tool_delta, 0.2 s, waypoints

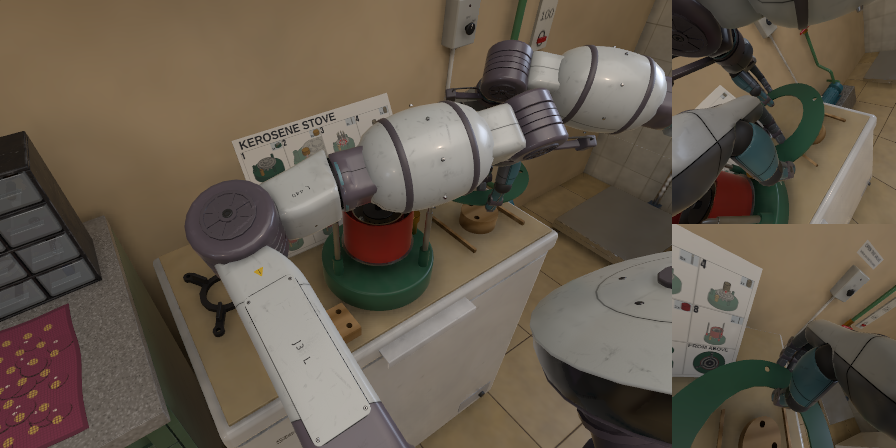R 268 520 862, 0 100 2, -6 -2 100, 38, tips 21 25 153, 34 84 155, 9 84 155. L 280 520 662, -1 100 2, 6 2 -100, 21, tips 22 -31 153, 22 -89 154, 8 -56 78. Camera 720, -4 66 75, 100 5 0

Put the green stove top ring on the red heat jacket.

R521488456500499507485t501512498i499492498m500494498 L467512456500500507485t501487498i501509499m500500500
